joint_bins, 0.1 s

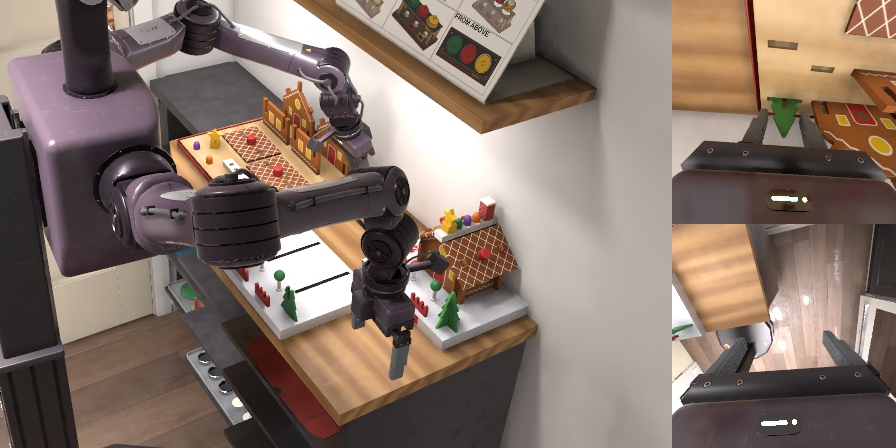R joints -1 120 -4 123 -68 22 126, 363 -400 191, 0 0 -100, 0 -100 0, 110. L joints 90 29 -107 64 -60 -6 131, 677 219 61, 33 3 -94, -8 100 0, 45. Torso joints 770. Base. Camera -205 -1249 1169, 40 70 -59, 89 -45 6

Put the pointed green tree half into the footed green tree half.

128 128 128 128 128 128 128 255 128 128 128 128 128 128 128 11 128 128 128 128
